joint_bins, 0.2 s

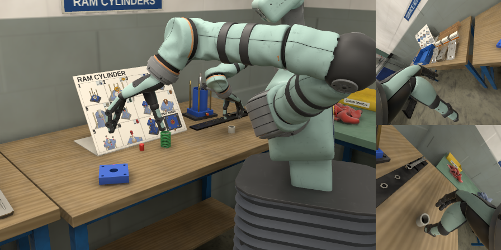R joints 91 96 -100 127 -135 125 -44, 319 -422 69, 0 0 -100, -65 -76 0, 48, tips 13 9 105, 18 69 106, 4 69 106. L joints 74 147 -50 132 129 -69 57, 328 436 308, 0 0 -100, -94 -35 0, 81, tips 13 10 103, 18 -89 104, 3 -90 105. Torso joints 203. Base. Camera -11 1117 576, 30 -89 -33, -95 -33 1

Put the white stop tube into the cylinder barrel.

123 126 128 127 128 122 133 151 128 128 128 128 128 128 128 128 128 128 128 128 128 128 128 128 255 128 128 128 128 128 128 128 128 128 128 128 128 128
